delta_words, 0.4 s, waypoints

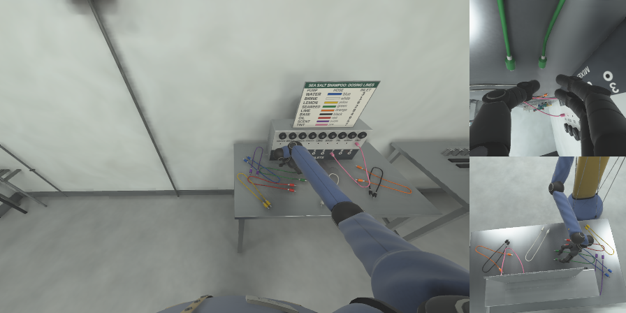R 466 816 765, 73 64 22, -7 -25 97, 28, tips 0 -26 177, 15 24 178, -15 24 178. Base. Camera 1748, 0 68 73, 100 0 0

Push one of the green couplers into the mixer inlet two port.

R left 2 down 4 tipaway 1 cw 8 tipright 3 open 1i500500500m500500500
